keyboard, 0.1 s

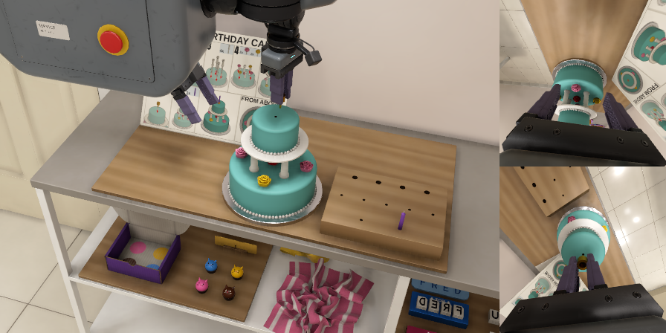R 76 743 1115, 0 100 0, -59 0 -81, 19. L -108 847 1208, 47 86 -22, 43 -1 90, 80. Base. Camera 1054, 1 65 76, 100 -1 0

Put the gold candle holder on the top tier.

R> a3 f7 w2 x3
